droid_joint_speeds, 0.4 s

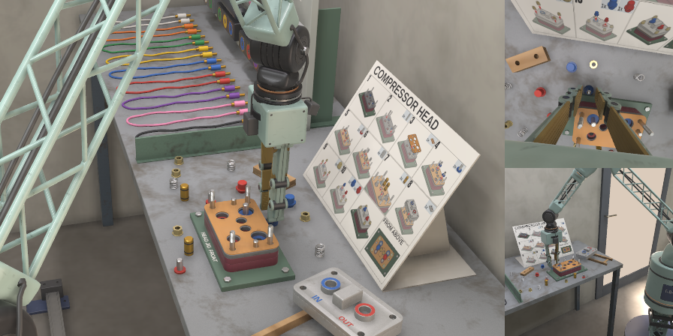R joints 85 45 99 0 37 45, 98 -801 46, 0 0 -100, -76 65 0, 34. Torso joints 99. Base. Camera -591 392 930, 45 -74 -50, -84 -54 3

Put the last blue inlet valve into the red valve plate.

[0.00, 0.02, 0.00, 0.00, -0.02, 0.00, 0.81, 0.000, 0.000, 0.000, 0.000]
